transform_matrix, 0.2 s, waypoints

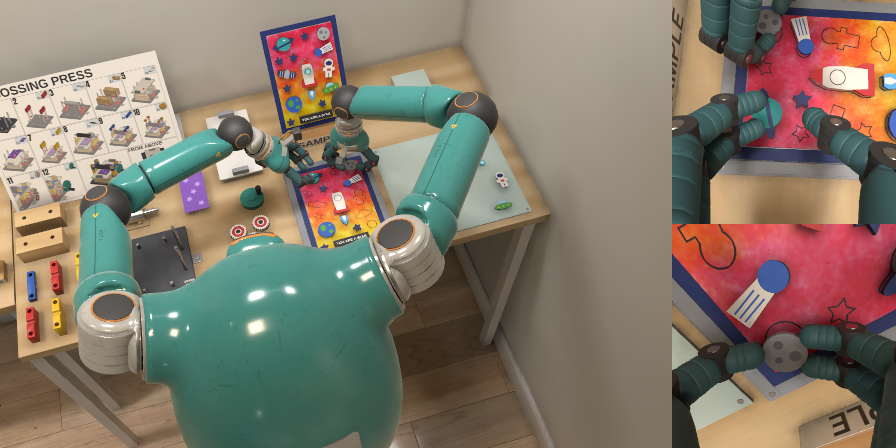R 491 -264 14, 1 0 -100, 50 86 0, 22, tips 0 -21 129, 12 18 130, -12 19 130. L 470 -155 70, 1 -58 -81, -100 -1 -1, 26, tips 0 22 145, 12 -21 146, -12 -22 147. Base. Camera -483 -23 1381, 52 -10 -85, -26 -96 -4
right matrix: -0.865 0.502 0.009 0.491 0.502 0.865 -0.001 -0.264 -0.008 0.004 -1.000 0.014; gripper: 0.022; thumb: 0.000 -0.021 0.129; index: 0.012 0.018 0.130; middle: -0.012 0.019 0.130
left matrix: 0.004 -1.000 0.010 0.470 -0.813 -0.009 -0.582 -0.155 0.583 -0.006 -0.813 0.070; gripper: 0.026; thumb: 0.000 0.022 0.145; index: 0.012 -0.021 0.146; middle: -0.012 -0.022 0.147
base: 0.000 0.000 0.000

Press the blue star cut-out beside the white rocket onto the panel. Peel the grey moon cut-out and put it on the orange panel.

right matrix: -0.869 0.495 0.007 0.489 0.495 0.869 0.000 -0.263 -0.007 0.003 -1.000 0.009; gripper: 0.009; thumb: 0.000 -0.018 0.128; index: 0.012 0.017 0.129; middle: -0.012 0.016 0.129
left matrix: 0.003 -1.000 0.003 0.470 -0.819 -0.004 -0.574 -0.156 0.574 -0.001 -0.819 0.069; gripper: 0.027
base: 0.001 0.000 0.000
